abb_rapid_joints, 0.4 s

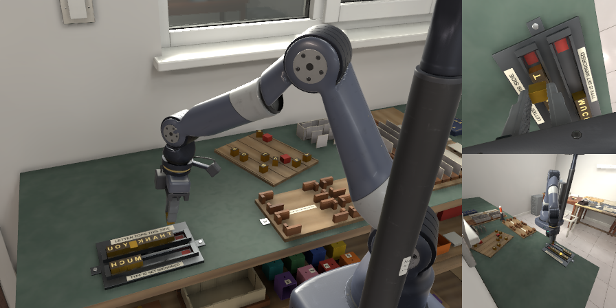R joints -43 38 82 7 53 -45, 412 360 97, 2 16 -99, -100 9 -1, 23. Torso joints 410. Base. Camera -387 526 728, 80 -32 -50, -36 -93 1
MoveAbsJ [-43.1,37.6,82.4,7.1,53.0,-45.4], vmax, fine, tool0;
g_MoveTo 22.9;
Set_torso [410.1];
Set_base [0.0,0.0,0.0];

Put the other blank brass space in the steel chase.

MoveAbsJ [-52.8,41.9,79.4,7.0,51.2,-42.3], vmax, fine, tool0;
g_MoveTo 0.0;
Set_base [-0.1,-0.2,0.0];
